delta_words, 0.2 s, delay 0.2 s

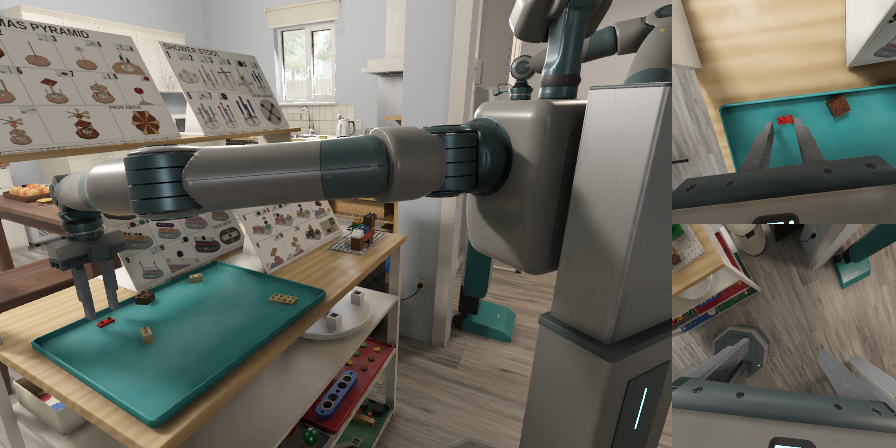R 581 153 1256, 0 100 0, 91 0 42, 128. L -511 412 726, 0 100 0, 49 0 87, 38. Base. Camera 458, 0 30 95, 100 1 0

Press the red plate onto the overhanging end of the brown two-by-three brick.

R right 0 tipaway 0 L down 23 away 1 tipaway 0 B500500500
